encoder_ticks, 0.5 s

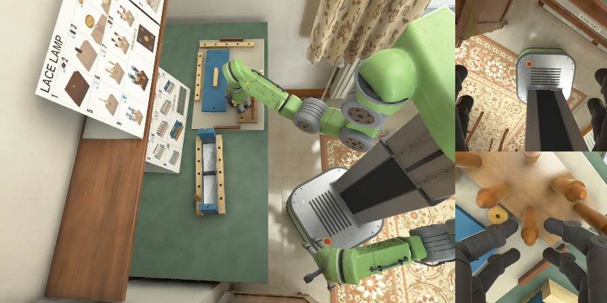R joints 60 -12 69 49 132 133 -34, 314 -571 84, 0 0 -100, -26 97 0, 26, tips 18 -20 146, 18 21 146, -18 21 146, -18 -21 146. L joints -16 -55 95 80 105 164 -149, 373 118 177, 0 0 -100, 0 -100 0, 126, tips 18 74 147, 18 -74 147, -18 -74 147, -18 74 147. Torso joints 753. Base. Camera 559 -8 1213, -9 -33 -94, -88 46 -8
2734,1913,2827,2604,3551,3558,1663,26,18,-20,146,18,21,146,-18,21,146,-18,-21,146,1865,1420,3125,2954,3245,3918,356,126,18,74,147,18,-74,147,-18,-74,147,-18,74,147,753,0,0,2048

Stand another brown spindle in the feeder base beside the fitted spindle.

2735,1913,2818,2610,3559,3547,1670,19,18,-17,146,18,17,146,-18,16,146,-18,-16,146,1866,1419,3125,2954,3245,3918,356,126,18,74,147,18,-74,147,-18,-74,147,-18,74,147,753,0,0,2048
